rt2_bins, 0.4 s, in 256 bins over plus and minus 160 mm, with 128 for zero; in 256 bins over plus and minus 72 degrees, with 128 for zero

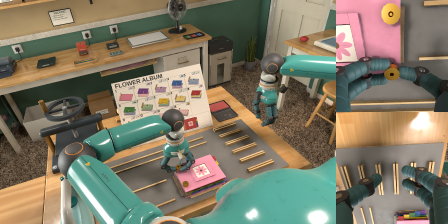R 430 -292 1028, 1 1 -100, -100 1 -1, 30, tips 0 -24 145, 12 23 146, -12 23 147. L 408 80 941, 0 -1 -100, 11 99 -1, 11, tips 0 17 130, 12 -11 130, -12 -12 130. Base. Camera -157 262 1638, 78 -23 -59, -35 -93 -10

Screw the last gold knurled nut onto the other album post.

0 128 128 128 128 128 128 195 128 128 128 128 128 128 128 128 128 135 126 134 128 128 128 255 128 128 128 128 128 128 128 128 128 128 128 128
